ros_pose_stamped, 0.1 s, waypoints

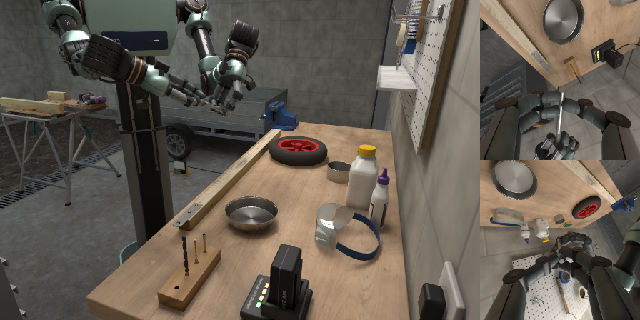R 644 87 1231, -10 88 -47, -96 5 28, 1, tips 0 -11 145, 12 8 146, -12 5 146. L 637 152 1186, 40 -43 -81, 91 27 30, 0, tips 0 11 129, 12 -6 130, -12 -7 130. Camera 1409 -112 1390, -86 35 -38, 38 93 0
right_pose: {position: {x: 0.6436, y: 0.0868, z: 1.2306}, orientation: {x: -0.537, y: 0.669, z: 0.433, w: 0.277}}
right_gripper: {position: 0.0007}
right_thumb: {thumb_x: 0.0000, thumb_y: -0.0112, thumb_z: 0.1449}
right_index: {index_x: 0.0115, index_y: 0.0081, index_z: 0.1464}
right_middle: {middle_x: -0.0115, middle_y: 0.0051, middle_z: 0.1458}
left_pose: {position: {x: 0.6369, y: 0.1521, z: 1.1859}, orientation: {x: 0.601, y: 0.738, z: -0.044, w: 0.304}}
left_gripper: {position: 0.0002}
left_thumb: {thumb_x: 0.0000, thumb_y: 0.0108, thumb_z: 0.1289}
left_index: {index_x: 0.0115, index_y: -0.0062, index_z: 0.1301}
left_middle: {middle_x: -0.0115, middle_y: -0.0068, middle_z: 0.1299}

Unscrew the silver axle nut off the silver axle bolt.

right_pose: {position: {x: 0.6436, y: 0.0873, z: 1.2307}, orientation: {x: -0.631, y: 0.582, z: 0.386, w: 0.338}}
right_gripper: {position: 0.0000}
right_thumb: {thumb_x: 0.0000, thumb_y: -0.0017, thumb_z: 0.1410}
right_index: {index_x: 0.0115, index_y: 0.0010, index_z: 0.1433}
right_middle: {middle_x: -0.0115, middle_y: -0.0005, middle_z: 0.1435}
left_pose: {position: {x: 0.6377, y: 0.1518, z: 1.1861}, orientation: {x: 0.596, y: 0.742, z: -0.044, w: 0.303}}
left_gripper: {position: 0.0003}
left_thumb: {thumb_x: 0.0000, thumb_y: -0.0033, thumb_z: 0.1190}
left_index: {index_x: 0.0115, index_y: 0.0057, index_z: 0.1221}
left_middle: {middle_x: -0.0115, middle_y: 0.0071, middle_z: 0.1200}
